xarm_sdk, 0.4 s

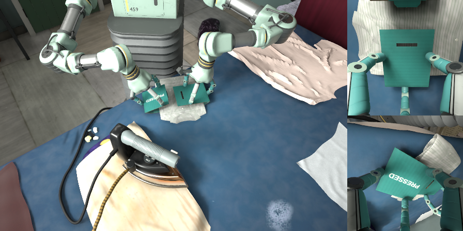R 413 65 41, -11 41 -91, -24 88 42, 98, tips 0 -57 146, 49 28 147, -49 28 147. L 369 231 31, 6 -19 -98, -71 -70 9, 97, tips 0 57 146, 47 -28 147, -50 -29 146. Base. Camera 1056 207 780, -60 -6 -80, -8 100 -1
right.set_servo_cartesian([412.9, 65.2, 41.2, 155.2, 0.0, -164.9])
right.set_gripper_position(586)
right.move_thumb(0.0, -57.4, 146.3)
right.move_index(49.4, 28.5, 146.8)
right.move_middle(-48.9, 28.1, 146.9)
left.set_servo_cartesian([369.2, 231.4, 31.5, 174.7, -10.5, -44.4])
left.set_gripper_position(583)
left.move_thumb(0.0, 57.3, 146.4)
left.move_index(47.4, -28.1, 146.6)
left.move_middle(-50.0, -28.9, 146.1)
base.move(0.0, 0.0, 0.0)

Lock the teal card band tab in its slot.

right.set_servo_cartesian([410.6, 69.5, 42.7, 156.9, 0.2, -165.0])
right.set_gripper_position(495)
right.move_thumb(0.0, -50.4, 147.3)
right.move_index(48.7, 27.6, 147.0)
right.move_middle(-49.0, 28.1, 146.9)
left.set_servo_cartesian([365.8, 229.9, 29.2, 174.2, -9.7, -44.6])
left.set_gripper_position(567)
left.move_thumb(0.0, 57.3, 146.5)
left.move_index(46.4, -25.1, 147.6)
left.move_middle(-47.9, -27.9, 147.1)
